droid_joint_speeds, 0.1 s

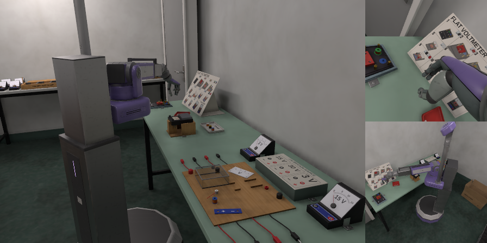R joints -30 84 142 -25 -55 45, 697 319 127, 0 0 -100, 100 -9 0, 31, tips 15 25 122, 23 70 123, 6 70 123, -9 32 79, -18 32 71. Torso joints 696. Base. Camera -777 -1274 606, 67 68 -31, 71 -71 -4

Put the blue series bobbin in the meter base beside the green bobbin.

[0.17, -0.04, -0.156, -0.38, -0.29, 0.87, 0.67, 0.000, 0.000, 0.000, 0.000, 0.000, 0.000, 0.000, 0.000, 0.000, 0.000, 0.000, 0.000, 0.000, 0.000, 0.000, 0.000, 0.000, 0.000, 0.00]
